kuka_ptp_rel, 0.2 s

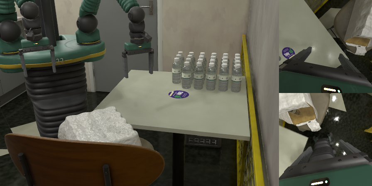R joints -18 6 0 126 0 49 18, 368 -99 1021, 0 0 -100, 0 -100 0, 110. L joints 14 28 -3 102 2 50 -18, 480 322 979, 0 0 -100, 0 -100 0, 110. Torso joints 655. Base. Camera 1740 -166 1448, -86 33 -39, 37 93 -4

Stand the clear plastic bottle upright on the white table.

R: PTP_REL {A1 0.06, A2 -0.02, A3 -0.04, A4 0.04, A5 0.04, A6 -0.03, A7 -0.11}
L: PTP_REL {A1 -0.07, A2 -0.04, A3 0.00, A4 0.03, A5 -0.03, A6 0.00, A7 0.08}
SET_base({forward 0.0, left 0.5, turn_left 0.02})
